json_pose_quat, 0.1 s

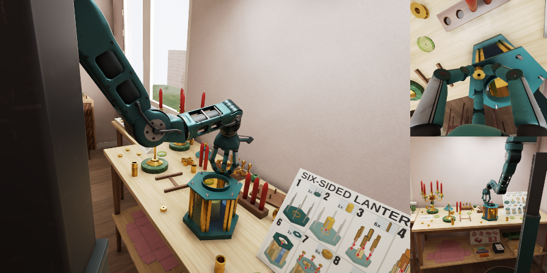R 345 -412 173, -1 2 -100, -92 39 2, 19, tips 0 -17 151, 16 9 151, -15 9 152. Base. Camera -343 -199 544, 93 -18 -33, -16 -98 9
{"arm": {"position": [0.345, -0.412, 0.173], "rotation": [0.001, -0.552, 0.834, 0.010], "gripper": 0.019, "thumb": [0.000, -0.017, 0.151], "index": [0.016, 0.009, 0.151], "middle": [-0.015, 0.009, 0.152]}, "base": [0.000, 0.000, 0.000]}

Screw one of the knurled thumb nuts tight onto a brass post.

{"arm": {"position": [0.344, -0.414, 0.174], "rotation": [-0.003, -0.383, 0.924, 0.000], "gripper": 0.004, "thumb": [0.000, -0.007, 0.147], "index": [-0.001, 0.003, 0.143], "middle": [0.001, 0.002, 0.143]}}
